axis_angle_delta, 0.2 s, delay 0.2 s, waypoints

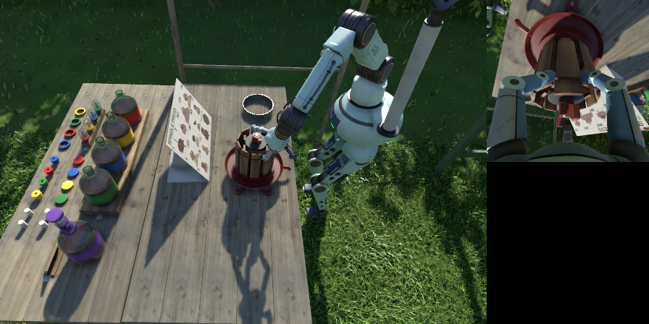R 429 349 233, 23 -21 -95, 96 20 19, 97, tips 0 -30 145, 23 17 147, -96 55 128. Base. Camera 529 1128 1165, 0 -61 -79, -100 -3 3

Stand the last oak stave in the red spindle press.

position: 0.2 0.0 -0.2; gripper: 8.2; thumb: 0.0 0.4 -0.1; index: -0.3 -0.5 -0.2; middle: -0.1 0.1 -0.1
base: 0.0 0.0 0.0
